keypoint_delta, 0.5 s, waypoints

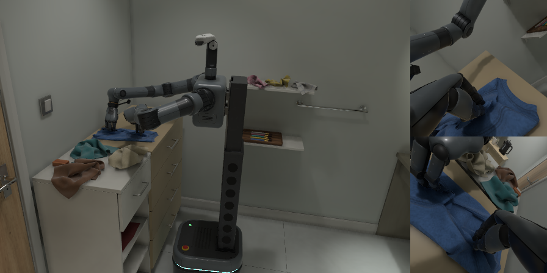R -536 752 1880, -8 97 24, -6 24 -97, 0, tips 16 41 125, 24 53 125, 6 52 126, -13 47 121. L -353 747 1833, 2 97 24, -7 24 -97, 0, tips 15 -38 124, 24 -51 125, 6 -52 125, -13 -47 121. Base. Camera 1735, 2 38 92, 100 -5 0

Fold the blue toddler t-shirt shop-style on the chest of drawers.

R501500497498502492499501492t503525490i499488495m500490495r499501500 L500499505499502492499503492t504476490i499515494m500507497r500500500 B500500500
